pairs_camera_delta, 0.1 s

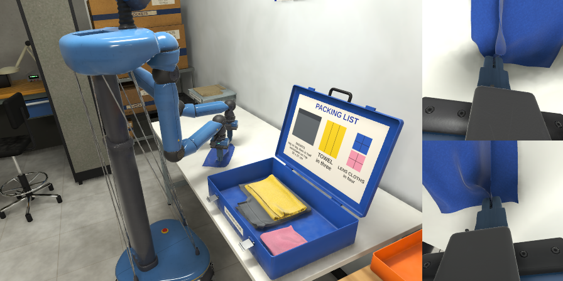R 51 101 1636, 4 90 44, 96 9 -25, 2. L 120 -12 1860, 3 90 44, -96 -9 26, 2. Base. Camera 850, -7 -90 -43

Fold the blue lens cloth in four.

R: position x=+3 y=+4 z=+2 rotation rx=-0.3 ry=-0.2 rz=+0.4 grip=+1 | L: position x=+4 y=+4 z=+0 rotation rx=+0.1 ry=-0.2 rz=+0.3 grip=+2 | base forward=+0 left=+0 turn_left=+0.0
